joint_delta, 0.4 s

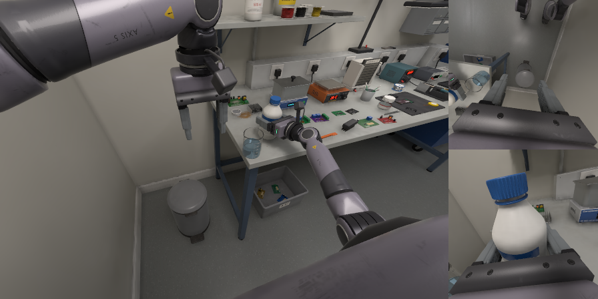R joints 26 21 6 71 -110 30 -53, 671 -388 931, 97 20 -15, 20 -98 0, 76. L joints 108 -11 -87 58 -75 99 -111, 442 -84 1100, 0 0 -100, 1 100 0, 62. Torso joints 390. Camera 138 -26 1320, 70 -23 -68, -31 -95 0

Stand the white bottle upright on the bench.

R499497498492511495484490
